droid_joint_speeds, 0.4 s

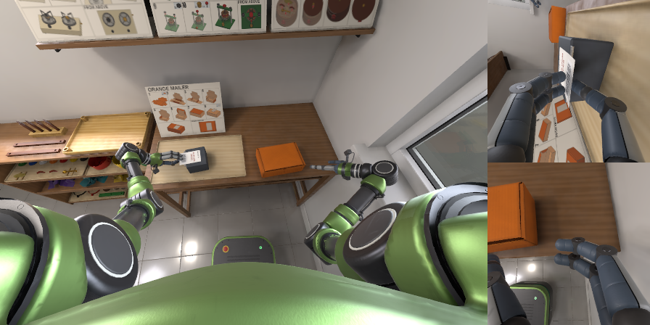R joints 50 6 103 58 -114 43, 487 -455 951, 65 4 -76, 8 -100 1, 76, tips 0 -104 126, 12 -8 133, -12 -14 134. L joints 34 28 56 32 -98 -112, 574 331 904, 18 -95 -26, -5 25 -97, 7, tips 0 11 144, 12 -13 145, -12 -12 146. Torso joints 676. Base. Head -2 60. Camera 100 -2 1665, 50 -2 -87, -3 -100 0

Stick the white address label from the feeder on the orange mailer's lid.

[0.00, 0.00, 0.00, 0.00, 0.00, 0.00, 0.40, 0.000, 0.000, 0.000, 0.000, 0.000, 0.000, 0.000, 0.000, 0.000, -0.05, -0.09, 0.44, -0.06, -0.22, 0.21, 1.00, 0.000, -0.018, -0.007, 0.000, 0.013, -0.005, 0.000, 0.016, -0.005, 0.000, 0.000, 0.000, 0.000, 0.00, 0.00]
